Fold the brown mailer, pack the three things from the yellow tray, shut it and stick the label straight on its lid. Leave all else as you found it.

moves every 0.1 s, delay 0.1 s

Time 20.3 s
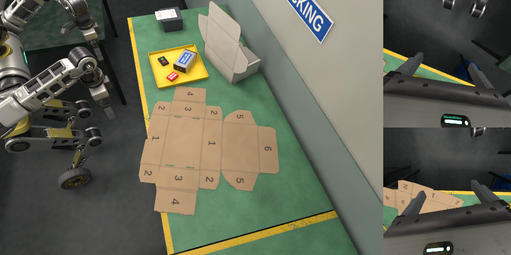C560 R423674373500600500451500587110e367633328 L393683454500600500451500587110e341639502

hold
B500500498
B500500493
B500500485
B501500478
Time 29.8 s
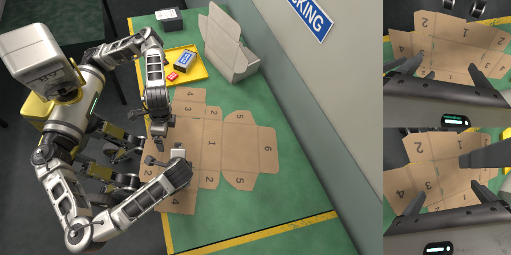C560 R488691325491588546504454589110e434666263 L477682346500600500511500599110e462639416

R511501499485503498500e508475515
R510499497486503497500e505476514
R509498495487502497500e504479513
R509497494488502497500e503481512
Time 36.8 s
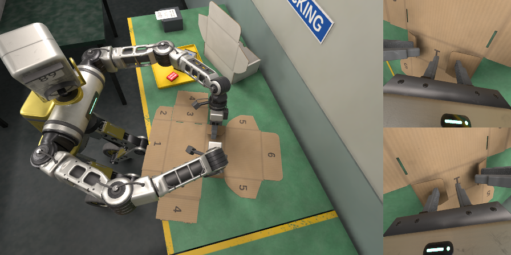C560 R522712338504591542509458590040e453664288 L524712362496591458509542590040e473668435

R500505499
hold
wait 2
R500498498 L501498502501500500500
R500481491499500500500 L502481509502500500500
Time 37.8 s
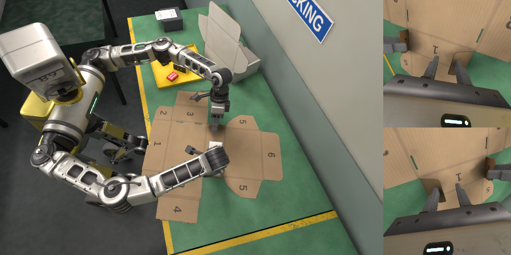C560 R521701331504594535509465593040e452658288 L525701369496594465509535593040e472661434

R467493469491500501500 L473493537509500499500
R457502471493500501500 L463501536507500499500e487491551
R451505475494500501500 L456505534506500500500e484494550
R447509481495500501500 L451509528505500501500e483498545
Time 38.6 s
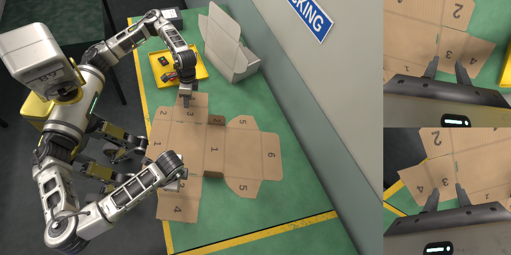C560 R485700311502599513509487599040e426653261 L493700396500599487509513599040e461654467

R446516496497500501500 L447516514503500501500e485503522
R462511497498500501500 L462511510502500501500
R484505499 L484505504
L497502500
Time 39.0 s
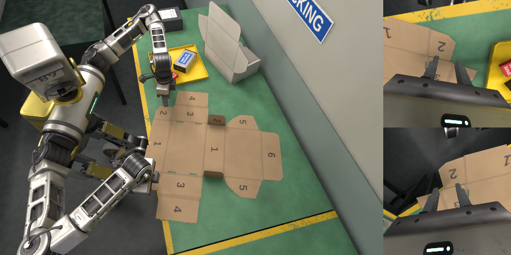C560 R463707310502600509510491599040e412658253 L472706402500600491509509599040e455655476

hold
hold
hold
hold
hold
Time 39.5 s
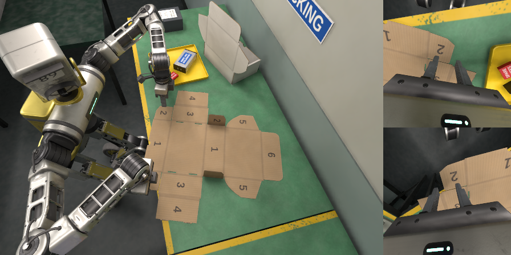C560 R463707310501600509510491599040e412658253 L471707402499600491509509599040e455655476

hold
R501520501 L501520499
R501537502 L502537498500501500500
R501532503 L502532497
R500516504 L500516496
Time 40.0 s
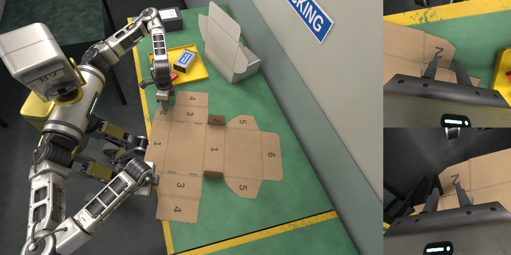C560 R463717310501600509510491599040e413660253 L472717401498600491510509599040e456659476

R500506504e503497502 L499507495
R501502505 L500502494
R501500506 L499501492500500500500
R501499506 L499501492
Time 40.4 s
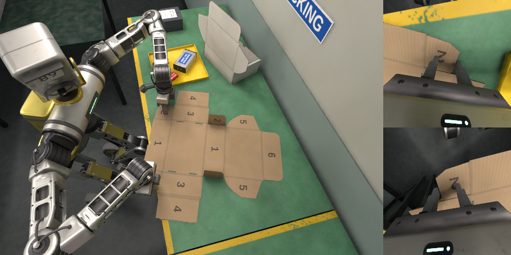C560 R463719312501600509510491599040e415660253 L472719399499600492510508599041e458661475

R501496506 L499496493
R501491506 L499491493
R501485508 L499486492e499491498
R501483510 L499483490
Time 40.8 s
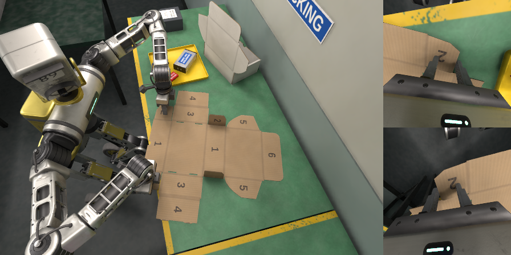C560 R463718312501600507510493599041e416659254 L472718399499600494510506599041e459660473

R501483512 L499482487
R501483515 L499482485
R501483518505500499500 L498483481495500500500
R502484521507500499500 L498484479492500500500
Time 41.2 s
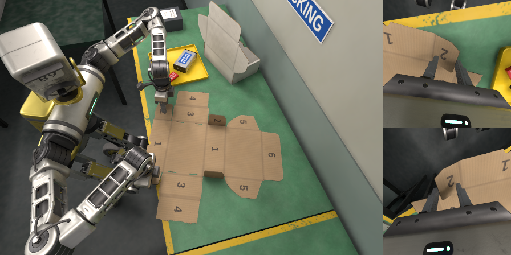C560 R464708316501600507510493599041e418656256 L471709396499600494509506599041e459655470

R502488523508500499500 L498486475491501501500
R502491525510499499500 L498490474490501501500
R503491525511499499500 L498493472488500501500
R503492527512500499500e504498503 L497494472487500501500
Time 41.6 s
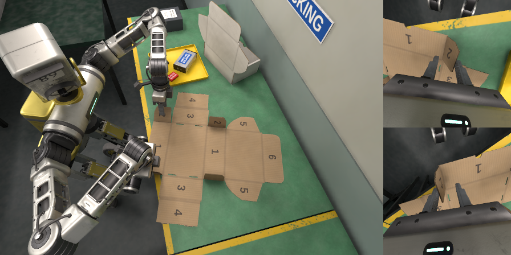C560 R465703325502598518509482598040e420654258 L471702386498599483510517598040e460653467

R503497527512501499500 L497497473488500501500
R502501525512500499500 L497502474488500502500e504505497
R502508523512500499500 L498508476488500502500
R502513521511500499500 L498512480489500501500
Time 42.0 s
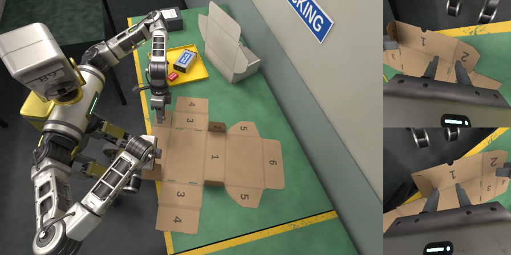C560 R466702337504594535509465593040e422654259 L469702374496594466509534594040e462655465

R501517516507500499500 L498516485493500500500
R501519511 L499519489
R501522507 L500522493499500500500
R500522503 L500522497
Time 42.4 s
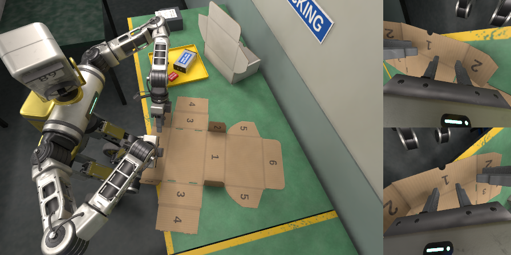C560 R466710343505591542509458590040e425658259 L469710368496591458509542590040e465660463

R500514500 L500514500
hold
hold
L500500500
hold
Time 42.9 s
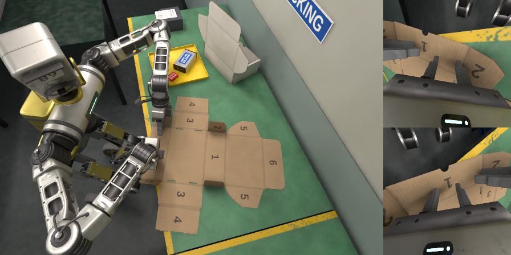C560 R466715343505590542509457590040e426660259 L469715368496591458509542590040e465663463

R500496499 L500497501
R499479492498500500500 L501479508502500500500
R499462484496500500500e488483498 L502461516505500499500
R497457475490500501500 L502456525510500499500e489471505
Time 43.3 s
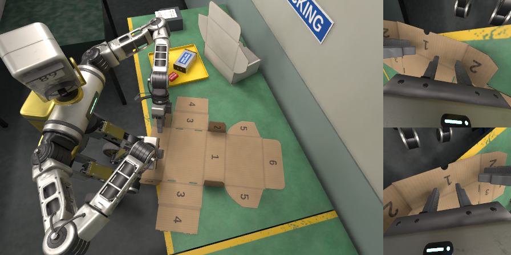C560 R466708341505591540509459591040e425659259 L469708370496591460509540591040e465661464

R498462466485500502500 L505462534515500499500
R509477455486500502500 L517477543514500499500
R520494445489500502500 L530494549511500499500
R526506442492500501500 L537506552508500500500
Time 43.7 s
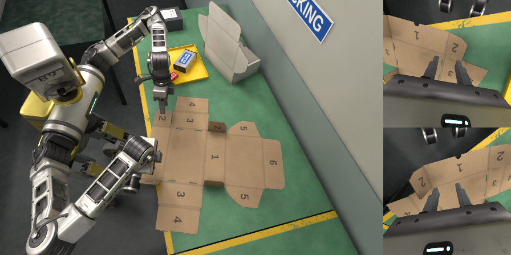C560 R468695324503597523510477597040e420652258 L474695386498597477510523597040e460652467

R527512443493500501500e494508494 L538512551507500500500e489510521
R527517444494500501500e497508496 L538516550506500499500
R528520445494500500500e500509497 L538519548505500499500
R528522445495500500500e503509499 L537521548505500499500
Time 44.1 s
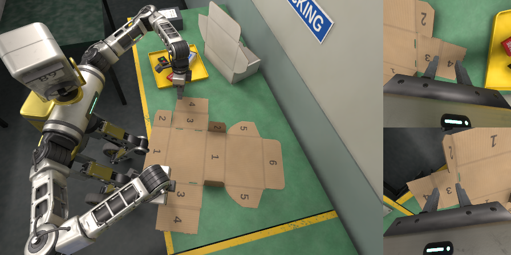C560 R480700299501599514510485598040e417656256 L491700409499599486510514599040e455656476

R526521449495500500500e506507501 L534520545505500499500
R516514467 L521512528
L508504509
hold
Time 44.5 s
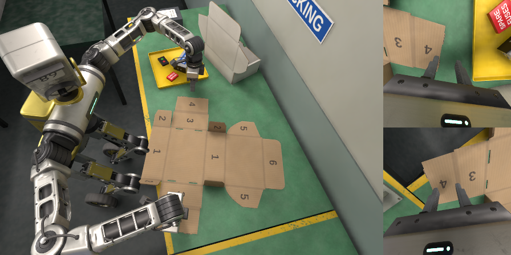C560 R488707282501600510510490599040e419659256 L502707424499600491510509599040e453661480

hold
hold
hold
R501505483 L500505482
R502512469 L500511468
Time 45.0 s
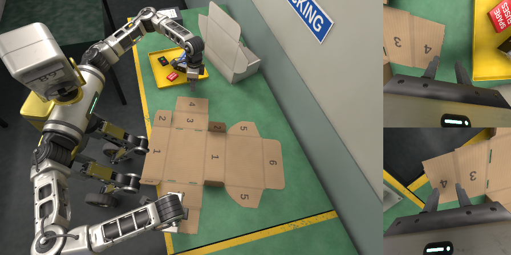C560 R488707282501600509510491599040e419659256 L502707424499600491510509599040e453661480

R502523477 L500521474
R501528495 L500528490
R500523503 L499524498
R500515503 L499514498
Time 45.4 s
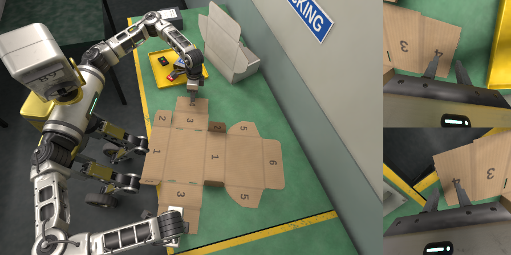C560 R489715274501600509510491599040e418663254 L503715414499600492510509599040e458663475

R500506505 L500506496
R501502506 L500503494
R501502508 L500501493
R501501508 L499500493
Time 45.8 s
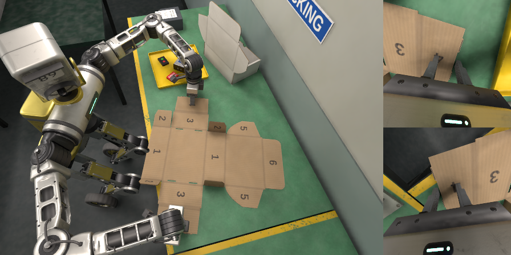C560 R489719275502600509510491599040e418664254 L502719413499600492510508599040e459665474

R501497507501499500500 L500496494
R501491508 L499490494
R501484509e503491503 L499484492
R501481511 L499482490
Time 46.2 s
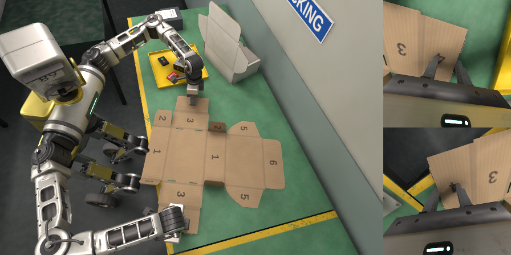C560 R489718276501600507510493599041e419664254 L502717412499600493509507599041e459664473

R501480514 L498480486
R502480517 L498480482e503488491
R502480523 L497480477
R503481528 L497481472
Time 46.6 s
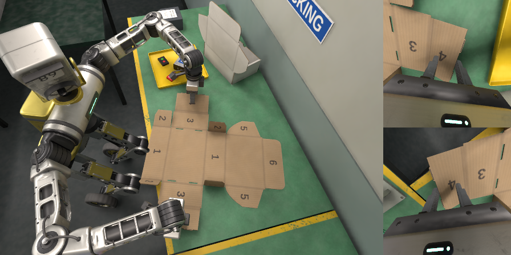C560 R489709279501600506510494599041e420659256 L502709409500600494509506599041e460660471

R503486533504499500500 L496486467496501501500
R504491535505499500500 L496491465495501501500
R504498536505499500500 L496498464495501501500
R503502532505500500509 L496502468495501501510
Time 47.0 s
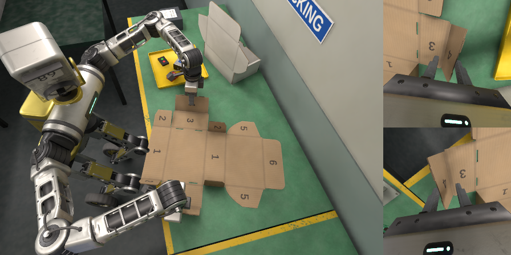C560 R490699290502600508510492599041e424655259 L501699398500600492509508599041e463655463

R502494513507500500500e501497502 L498494487494500502500
R499485488509500500500 L501485512492500502500
R496492462511500499500 L504492538489500501500e482509540
R495512446513499499500 L505512554487500501500e474521553
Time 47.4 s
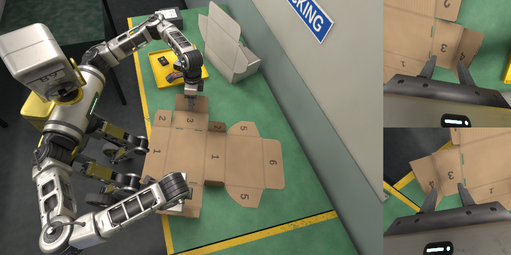C560 R491696295502599516510484598050e424654260 L501696393498599484509516598051e464655462

R496540450512500499500 L505539550488500501500e474530548
R497553467509500499500 L503552534491500501500
R499533498501500500500 L500533503499500500500
R502504525492500500490 L498505475508500499490
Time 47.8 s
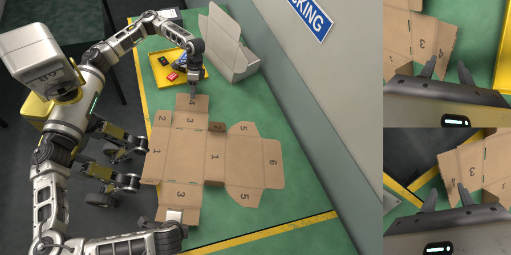C560 R489709275503594533509467594050e416664253 L502709413497594467509533594051e453666481

R504486540479500501500 L496486459521500498500
R504482541471500503500e531470524 L496481459529500498500
R503488527480500502500 L497488473520500498500
R501495509493500500460 L499496490507500499460
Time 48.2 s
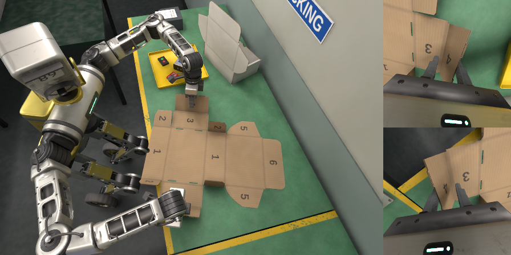C560 R490707289501600507509493599040e423658258 L501707399499600494510506599041e464658464

R500499501499500500500
hold
hold
hold
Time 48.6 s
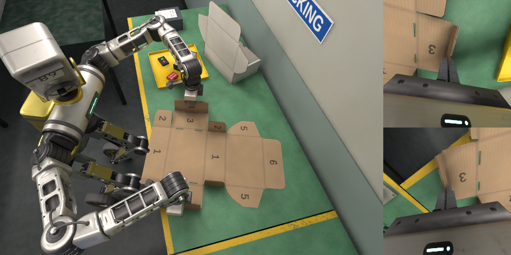C560 R491705291501600499510501600002e425656260 L501706397500600500509500600002e465656459

hold
R501492507 L500492502500500500500
R502482514500500501500 L499482505501500500500
R502473522499500501500 L498473504501500500500e495485499
R501469529499500500500 L498469499e496482494
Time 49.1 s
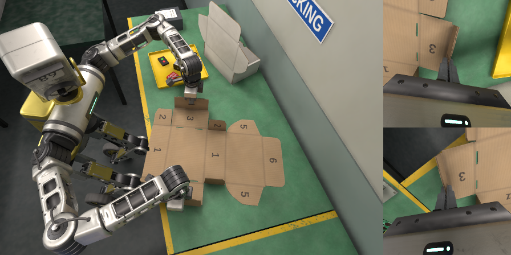C560 R491700295500600498509502600002e427654262 L501701399500600503509497600002e465655459

R501468536500500500500 L497469492501501499500
R502471541500500500500 L496471486501500500500
R503477544500500501500e516481527 L497477479501501500500
R503483543500500501500 L497482474501501500500
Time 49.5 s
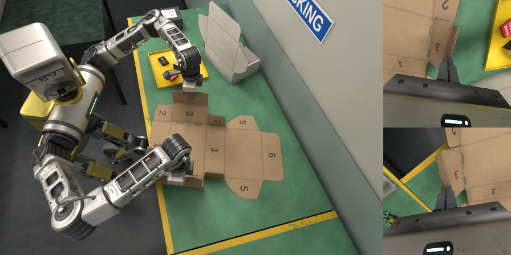C560 R492687310500600493509506599002e433646270 L500688395500600506509494599002e464647454

R502491538500500501500 L496489471501501500500
R502496531 L497494471
R502500525501500501500 L497499475500501500500
R502501516 L498502484
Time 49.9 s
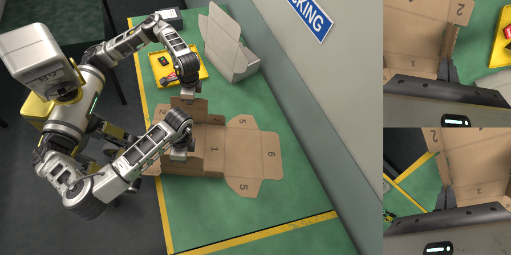C560 R493683325500600492509508599002e439641281 L498683384501600509509491599002e465644443

R500501493505500500500 L500503508495501500500
R498502469510501500538 L503504531489501501538
R496508457515501499500e474518458 L504510543485501501500
R496511456517500499500e471520459 L504511543483500501500
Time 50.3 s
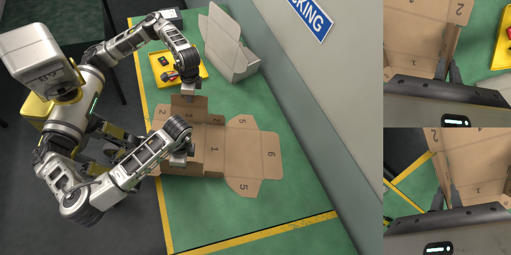C560 R492684318500600501509499600032e438643277 L499685390500600499509501600026e465646448

R496493464515500499500 L503493536486500501500
R494477475510500499500 L498476527490500501500
R478481493502500498500 L474480512497500499500e484492520
R460493510496500497500 L449494499504500498500
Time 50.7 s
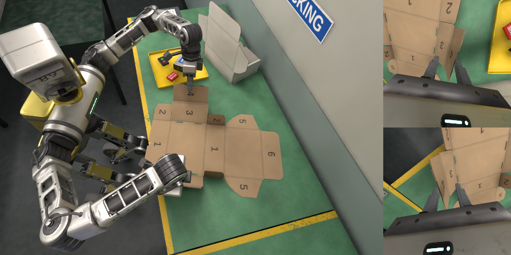C560 R489680305503598520509480598040e427649264 L498680404499598480509520598040e459651468

R451499517494501496500 L438500493507500497500
R452502517494501497500 L440505493507499497500
R457511517494500497500 L456525497505499498500e493499508
R465523516495500497500 L475547501503500499500e497511510
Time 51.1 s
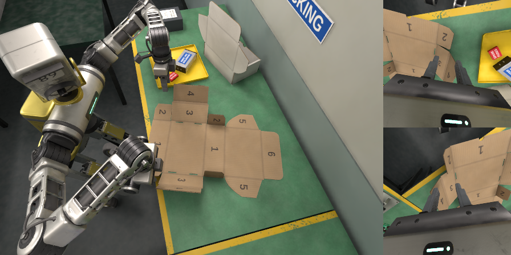C560 R469680312509599512508488599040e417649258 L473682401504599489510511599040e453648474

R481538514e493508494 L489560504e501522511
R494545510499500499500e500510496 L497559505e503525510
R499530505 L500537503
R500510501 L500513501
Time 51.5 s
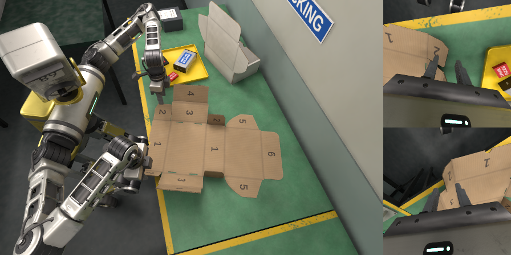C560 R462696317512599508508492599040e414652255 L468706403504599491510509599040e453655478

hold
hold
hold
hold
R503516505500500495500 L499512491496500499500
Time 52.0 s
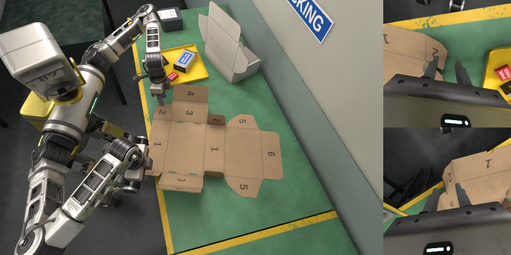C560 R462697317512599508508491599040e414653255 L469707403504599491510509599040e453657479

R505530510499500490500 L498523483493500499500
R505526512496500488500 L499518484493500500500
R505514513494501486500 L499504488494500500500
R505509514494502486500 L499492489496500500500
